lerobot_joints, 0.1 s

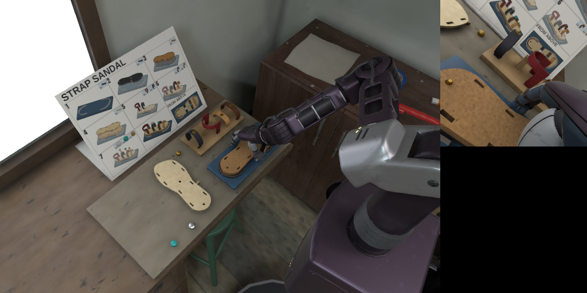R joints 73 79 -114 123 18 -50 89, 396 -310 43, -1 -1 -100, 99 -17 -1, 77, tips 13 -5 105, 20 84 105, 6 85 105, -8 34 52, -18 34 47. Torso joints 734. Base. Camera 137 290 960, 30 -50 -81, -84 -54 3
{"j1.pos": 72.6, "j2.pos": 78.9, "j3.pos": -113.6, "j4.pos": 122.9, "j5.pos": 17.9, "j6.pos": -49.9, "j7.pos": 88.7, "grip.pos": 96, "thumb_x.pos": 12.9, "thumb_y.pos": -5.4, "thumb_z.pos": 104.6, "index_x.pos": 20.2, "index_y.pos": 84.3, "index_z.pos": 105.3, "middle_x.pos": 5.8, "middle_y.pos": 84.6, "middle_z.pos": 105.1, "ring_x.pos": -7.9, "ring_y.pos": 33.8, "ring_z.pos": 52.4, "little_x.pos": -18.4, "little_y.pos": 33.9, "little_z.pos": 47.2, "t1.pos": 734.0, "forward.pos": 0.0, "left.pos": 0.0, "turn_left.pos": 0.0}

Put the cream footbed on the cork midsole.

{"j1.pos": 72.8, "j2.pos": 79.0, "j3.pos": -113.5, "j4.pos": 123.1, "j5.pos": 18.3, "j6.pos": -50.0, "j7.pos": 88.4, "grip.pos": 95, "thumb_x.pos": 12.7, "thumb_y.pos": -5.7, "thumb_z.pos": 104.6, "index_x.pos": 20.2, "index_y.pos": 83.3, "index_z.pos": 105.3, "middle_x.pos": 5.8, "middle_y.pos": 83.7, "middle_z.pos": 105.1, "ring_x.pos": -7.9, "ring_y.pos": 33.8, "ring_z.pos": 55.4, "little_x.pos": -17.4, "little_y.pos": 32.9, "little_z.pos": 50.2, "t1.pos": 734.0, "forward.pos": 0.0, "left.pos": 0.0, "turn_left.pos": 0.0}
